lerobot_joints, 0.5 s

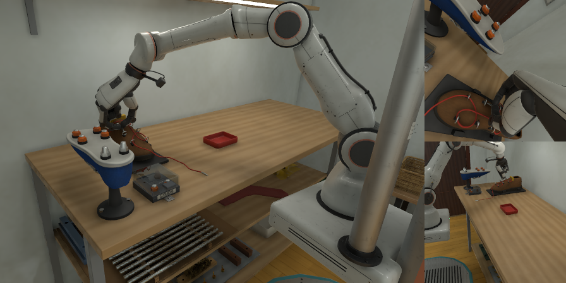R joints -33 32 74 2 51 -81, 663 430 108, 33 -19 -92, 10 98 -17, 0, tips 24 56 156, 26 76 158, 10 62 96, -14 58 86, -30 57 77. Torso joints 390. Base. Camera -268 726 445, 75 -55 -37, -58 -82 4
{"j1.pos": -33.5, "j2.pos": 32.5, "j3.pos": 73.7, "j4.pos": 2.2, "j5.pos": 50.8, "j6.pos": -80.9, "grip.pos": 0, "thumb_x.pos": 23.6, "thumb_y.pos": 56.1, "thumb_z.pos": 155.7, "index_x.pos": 26.5, "index_y.pos": 75.9, "index_z.pos": 158.2, "middle_x.pos": 9.5, "middle_y.pos": 62.4, "middle_z.pos": 96.1, "ring_x.pos": -13.8, "ring_y.pos": 58.3, "ring_z.pos": 85.9, "little_x.pos": -30.3, "little_y.pos": 57.5, "little_z.pos": 77.2, "t1.pos": 389.6, "forward.pos": 0.0, "left.pos": 0.0, "turn_left.pos": 0.0}

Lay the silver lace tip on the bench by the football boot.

{"j1.pos": -28.0, "j2.pos": 39.1, "j3.pos": 60.9, "j4.pos": 9.0, "j5.pos": 60.3, "j6.pos": -75.2, "grip.pos": 0, "thumb_x.pos": 24.6, "thumb_y.pos": 60.3, "thumb_z.pos": 153.8, "index_x.pos": 27.3, "index_y.pos": 70.9, "index_z.pos": 155.3, "middle_x.pos": 9.5, "middle_y.pos": 62.5, "middle_z.pos": 96.4, "ring_x.pos": -14.0, "ring_y.pos": 58.2, "ring_z.pos": 86.1, "little_x.pos": -29.7, "little_y.pos": 57.6, "little_z.pos": 77.2, "t1.pos": 389.6, "forward.pos": 0.0, "left.pos": -0.1, "turn_left.pos": 0.0}
